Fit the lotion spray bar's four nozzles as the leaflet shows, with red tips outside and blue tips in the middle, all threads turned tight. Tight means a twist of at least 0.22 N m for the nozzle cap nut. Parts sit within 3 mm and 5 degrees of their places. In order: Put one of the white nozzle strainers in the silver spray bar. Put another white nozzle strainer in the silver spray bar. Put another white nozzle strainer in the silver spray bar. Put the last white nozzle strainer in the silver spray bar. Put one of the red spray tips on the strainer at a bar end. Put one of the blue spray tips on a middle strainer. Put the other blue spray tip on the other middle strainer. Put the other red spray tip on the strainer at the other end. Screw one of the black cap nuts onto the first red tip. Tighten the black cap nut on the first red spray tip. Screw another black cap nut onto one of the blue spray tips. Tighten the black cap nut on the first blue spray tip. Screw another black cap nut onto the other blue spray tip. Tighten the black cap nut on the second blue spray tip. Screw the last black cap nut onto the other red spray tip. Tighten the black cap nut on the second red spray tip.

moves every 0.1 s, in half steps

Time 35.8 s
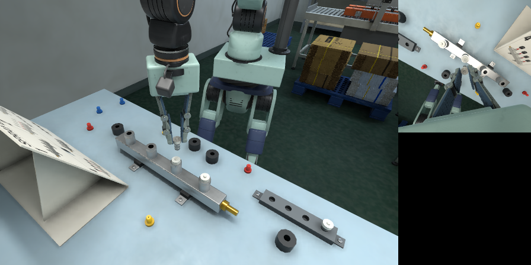C539 R490582350500600500403500478021e531472416

R416498536500500502500
R433502530
R455508519
R476512510
R491510504
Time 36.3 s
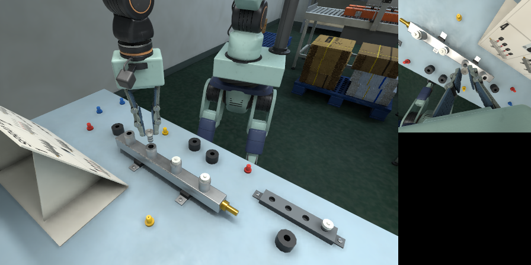C539 R474583357500600500403500478021e523474418

hold
hold
R500500500
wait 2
R502506500
R502514500
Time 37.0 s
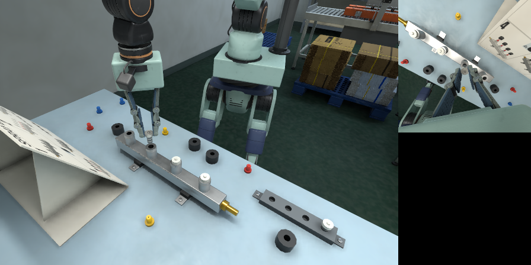C539 R474585357500600500403500478021e523474417

R502516500
R500516500
R500516500
R500514500
R500508500
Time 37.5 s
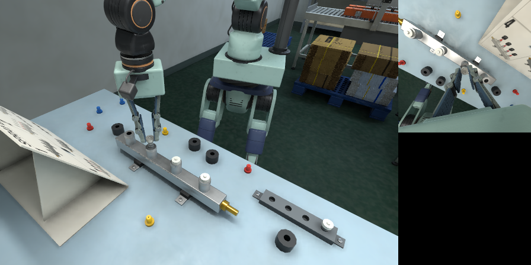C539 R474589357500600501403500478021e522476416

hold
hold
R500510500
R500518500
R500522500
R500518500
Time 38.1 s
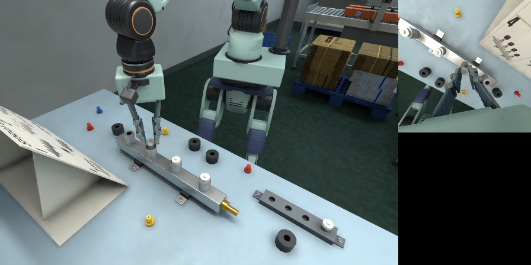C539 R474591357500600501403500478021e522477415

R500514500
R500510500
hold
hold
hold
R500500500500500500513
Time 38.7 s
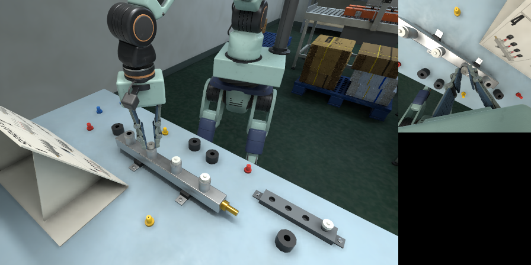C539 R474594357500600500403500478021e521478414

hold
hold
hold
R500492500
R500480500
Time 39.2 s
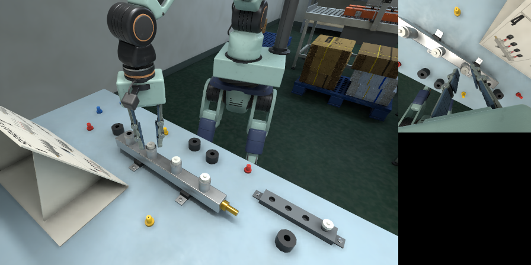C539 R474594357500600500403500478034e521478414

R511472495500500500506
R530474487e525488502
R556480475e536488496
R580490463500502500500e541490492
R593496458500504500500e543494490
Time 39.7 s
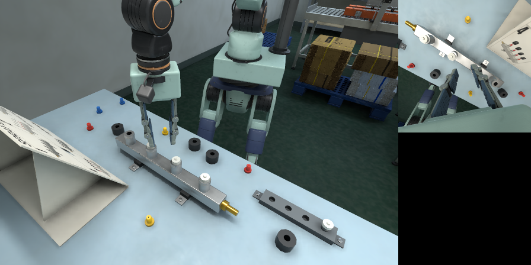C539 R485588352500600500402500478040e529474415

R597500457500504500500e544498488
R595502457500506500500e544502486
R598504455500506498500
R597506457500506498500
R597506457500508500500
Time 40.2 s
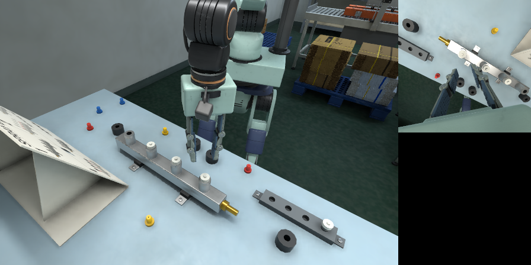C539 R512588340500600500401500483040e540475411

R599506456500508500500
R597506457500508498500
R596504455500508498500
R596504455500506500500
R598506455500506500500
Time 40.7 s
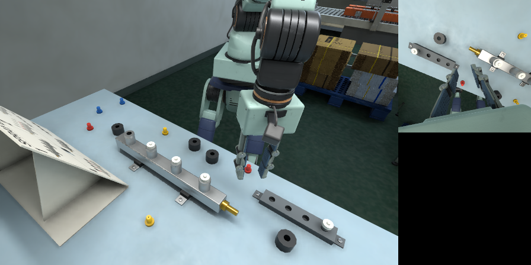C539 R536590330500600500400500490040e552480405

R597506457500508498500
R593506458500508498500
R596508455498506500500
R596514455498506500500
R593520458500508498500
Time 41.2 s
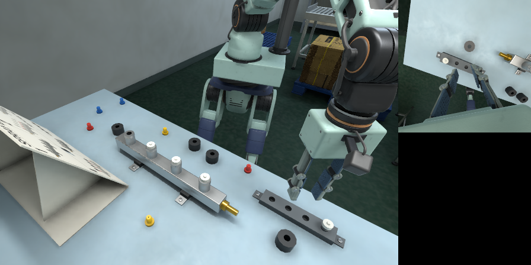C539 R562591318499600500400499497040e564490398

R578526463500508498500
R560534474
R536534486498504500500
R515526492
R503516497
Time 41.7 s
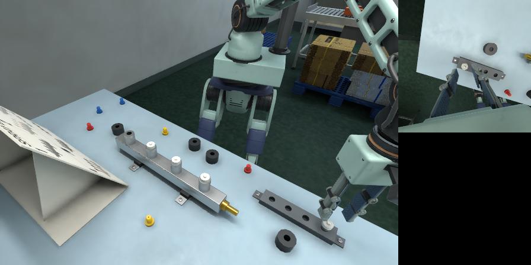C539 R579600311499600500400499503040e570501392

R500508500500500498500
hold
hold
hold
hold
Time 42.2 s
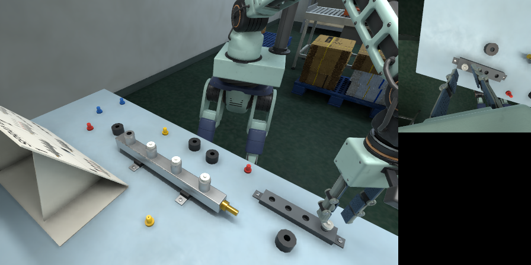C539 R579601311500600500400500503040e570501392

R498516500e508508498
R498530500
R500536500
R500530500
R500516500
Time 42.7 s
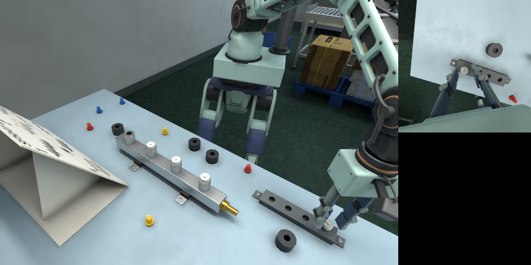C539 R579608311500600500400500502040e571504391

hold
hold
R500500500500500500460
hold
hold
hold
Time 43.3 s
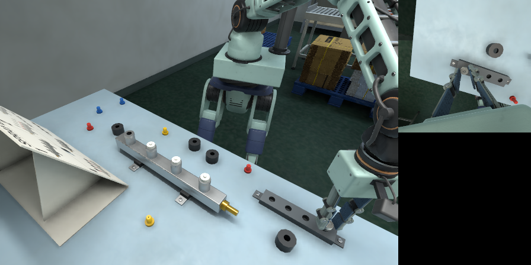C539 R579608310500600500400500502021e571504391

hold
hold
R500498500
R500486500
R500470500
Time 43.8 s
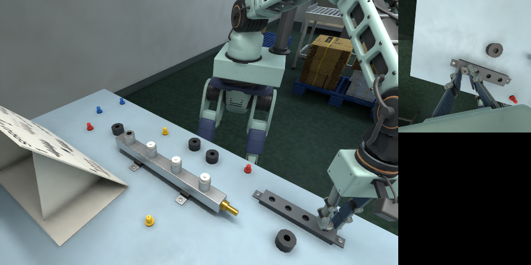C539 R579607310500600500400500502020e571504391

R500442500
R498418500
R487404507
R471406515
R446420525
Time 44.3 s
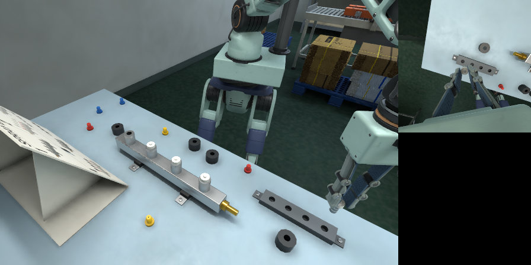C539 R576586312500600500400500502020e569493397

R426438536
R413462543
R408480546
R406494547
R404500547
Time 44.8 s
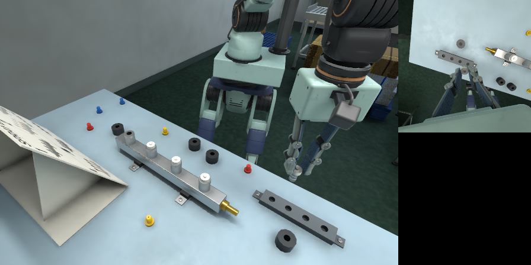C539 R555576322500600500400500503020e558479406

R406502547
R406504547
R406504547e472480523
R406504547
R407504548
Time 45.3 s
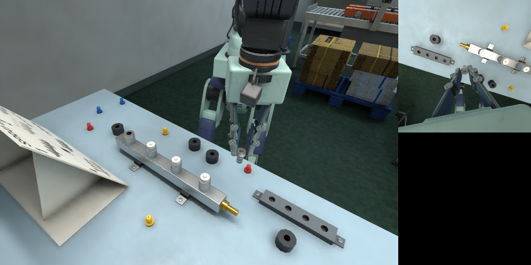C539 R527577336500600500400500503020e549472413

R405504549
R404504547
R404504547
R406504547
R404504547
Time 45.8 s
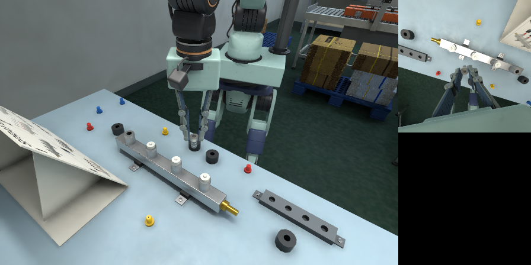C539 R500578349501600500400501503020e538470418

R406504547
R404504547
R406504547
R406506547
R408506546499500502500
